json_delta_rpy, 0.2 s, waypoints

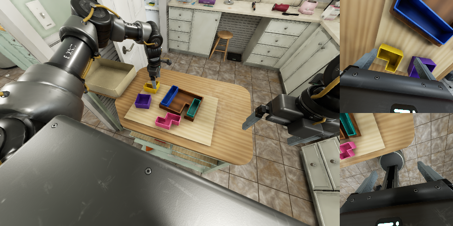R 342 -181 326, 0 0 -100, 0 -100 0, 110. L 625 334 106, 0 -1 -100, -98 -22 0, 102. Base. Head 23 57. Camera 114 27 632, 50 21 -84, 39 -92 0

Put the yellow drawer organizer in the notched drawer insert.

{"right": {"position": {"x": 0.3, "y": -0.3, "z": 0.4}}, "left": {"position": {"x": 7.7, "y": 31.3, "z": -14.2}, "rotation": {"roll": 0.4, "pitch": 0.2, "yaw": -8.5}}, "base": {"forward": -0.2, "left": 0.0, "turn_left": 0.0}, "head": {"pan": -0.1, "tilt": 0.0}}
